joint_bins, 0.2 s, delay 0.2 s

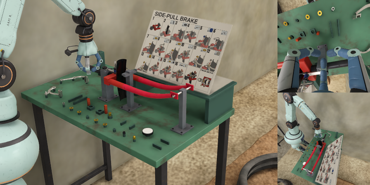R joints 14 11 117 3 43 -49, 384 -104 148, 0 -1 -100, 84 54 0, 19, tips 0 -17 132, 15 9 132, -15 9 132. Torso joints 245. Base. Camera -912 -1121 826, 78 46 -43, 50 -87 -3

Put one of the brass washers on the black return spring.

126 133 153 131 100 114 34 128 128 128 128 128 128 128 128 128 128 128 128 128
